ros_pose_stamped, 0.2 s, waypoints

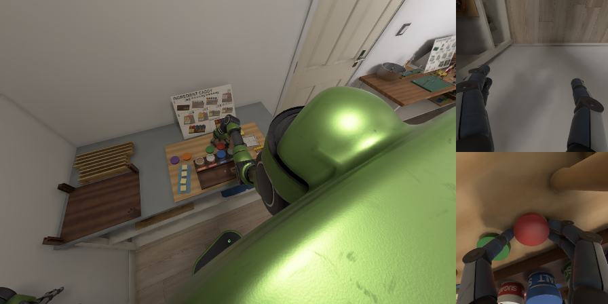R 572 -464 29, 0 0 -100, -73 -69 0, 54, tips 0 -37 145, 12 34 146, -12 33 146. L 407 530 84, 11 8 -99, -86 50 -6, 126, tips 0 75 145, 12 -74 147, -12 -74 147. Base. Head -45 55. Camera 84 -50 871, 40 -40 -82, -70 -71 0
right_pose: {position: {x: 0.5722, y: -0.4644, z: 0.0286}, orientation: {x: 0.918, y: -0.396, z: 0.001, w: 0.002}}
right_gripper: {position: 0.0539}
right_thumb: {thumb_x: 0.0000, thumb_y: -0.0375, thumb_z: 0.1455}
right_index: {index_x: 0.0115, index_y: 0.0337, index_z: 0.1465}
right_middle: {middle_x: -0.0115, middle_y: 0.0334, middle_z: 0.1464}
left_pose: {position: {x: 0.4066, y: 0.5297, z: 0.0840}, orientation: {x: -0.500, y: 0.864, z: 0.007, w: 0.069}}
left_gripper: {position: 0.1261}
left_thumb: {thumb_x: 0.0000, thumb_y: 0.0752, thumb_z: 0.1454}
left_index: {index_x: 0.0115, index_y: -0.0741, index_z: 0.1465}
left_middle: {middle_x: -0.0115, middle_y: -0.0741, middle_z: 0.1465}
base: {forward: 0.0000, left: 0.0000, turn_left: 0.000}
head: {pan: -0.780, tilt: 0.964}

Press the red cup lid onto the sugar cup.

right_pose: {position: {x: 0.5718, y: -0.4640, z: 0.0265}, orientation: {x: 0.918, y: -0.396, z: -0.001, w: 0.002}}
right_gripper: {position: 0.0354}
right_thumb: {thumb_x: 0.0000, thumb_y: -0.0065, thumb_z: 0.1355}
right_index: {index_x: 0.0115, index_y: 0.0117, index_z: 0.1405}
right_middle: {middle_x: -0.0115, middle_y: 0.0114, middle_z: 0.1405}
left_pose: {position: {x: 0.4068, y: 0.5295, z: 0.0841}, orientation: {x: -0.500, y: 0.864, z: 0.007, w: 0.069}}
